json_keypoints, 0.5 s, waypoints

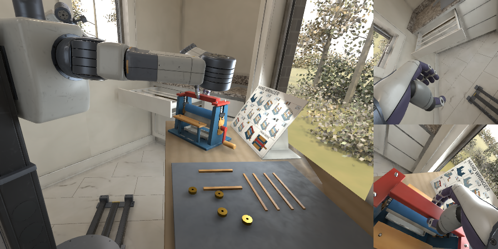R 596 -325 1054, 0 -1 -100, 94 -33 0, 28, tips 16 25 124, 25 68 125, 7 68 125, -10 43 56, -22 42 51. L 472 350 1219, 0 0 -100, -98 -20 0, 42, tips 15 -18 125, 21 -75 125, 4 -76 125, -12 -76 122, -27 -78 109. Base. Camera -301 -707 1258, 83 43 -35, 47 -88 4
{"right": {"points": [596.5, -323.9, 1173.9, 573.4, -317.4, 1053.9, 618.5, -333.3, 1053.9], "thumb": [15.9, 24.9, 124.1], "index": [24.5, 67.6, 125.3], "middle": [7.1, 67.9, 125.0], "ring": [-10.3, 42.9, 56.2], "little": [-21.9, 41.6, 50.7]}, "left": {"points": [472.5, 349.2, 1339.1, 441.7, 343.5, 1219.2, 502.5, 355.9, 1219.0], "thumb": [15.2, -18.4, 124.6], "index": [21.1, -75.2, 125.2], "middle": [4.2, -75.8, 125.3], "ring": [-12.4, -75.9, 121.7], "little": [-27.4, -78.0, 108.8]}, "base": [0.0, 0.0, 0.000]}

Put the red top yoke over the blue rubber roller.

{"right": {"points": [596.0, -322.9, 1169.8, 578.9, -318.4, 1049.7, 612.5, -330.4, 1049.8], "thumb": [16.3, 23.7, 124.2], "index": [24.4, 68.2, 125.3], "middle": [7.0, 68.4, 125.1], "ring": [-10.7, 42.4, 55.9], "little": [-21.4, 41.2, 51.6]}, "left": {"points": [471.7, 349.6, 1339.3, 440.8, 343.9, 1219.4, 501.9, 356.4, 1219.2], "thumb": [15.6, -17.6, 124.2], "index": [20.8, -74.6, 125.8], "ring": [-12.4, -75.7, 121.7]}}
